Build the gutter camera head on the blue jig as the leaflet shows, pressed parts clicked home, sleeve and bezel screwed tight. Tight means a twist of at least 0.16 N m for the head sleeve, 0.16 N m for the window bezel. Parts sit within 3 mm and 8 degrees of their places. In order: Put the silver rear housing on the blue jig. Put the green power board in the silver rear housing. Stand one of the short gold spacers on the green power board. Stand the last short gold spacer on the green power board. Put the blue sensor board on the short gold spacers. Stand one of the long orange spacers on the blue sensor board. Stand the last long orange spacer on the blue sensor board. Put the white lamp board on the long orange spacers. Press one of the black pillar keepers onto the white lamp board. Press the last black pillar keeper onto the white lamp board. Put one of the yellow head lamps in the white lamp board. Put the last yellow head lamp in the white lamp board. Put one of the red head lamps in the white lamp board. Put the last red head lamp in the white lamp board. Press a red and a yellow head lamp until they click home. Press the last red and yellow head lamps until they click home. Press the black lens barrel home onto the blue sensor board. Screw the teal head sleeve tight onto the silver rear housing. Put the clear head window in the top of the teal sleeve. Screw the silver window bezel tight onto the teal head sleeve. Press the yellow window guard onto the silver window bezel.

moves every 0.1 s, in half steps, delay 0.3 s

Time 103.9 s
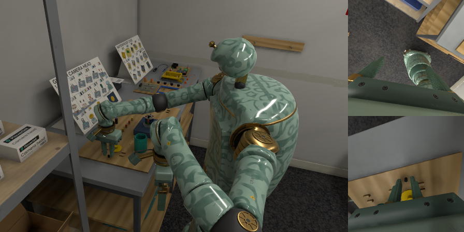C530 R443670461500600500404500528023e493627511 L503638382500600500499500600110e536593319

hold
R500498500500500500477
hold
hold
hold
hold
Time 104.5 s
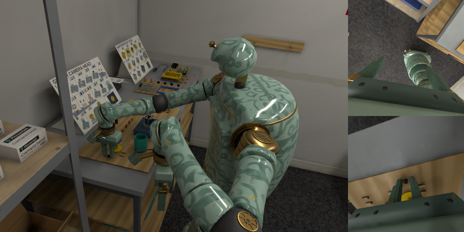C530 R443672460500600500404500528009e493628511 L503638382500600500499500600110e536593319

hold
R501486502
R503470505
R516456523
R531450549
R545452571
R553460585
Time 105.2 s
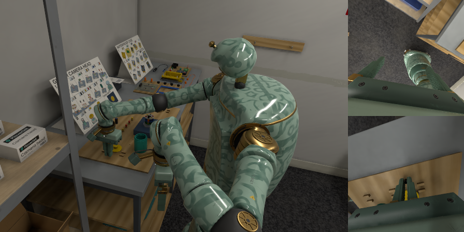C530 R443669461500600500404500528008e493627512 L502638382500600500499500600110e536593319

R558466589e523484604
R559466591e531480602
R557466592e536474599
R557464592e542470596
R559464591
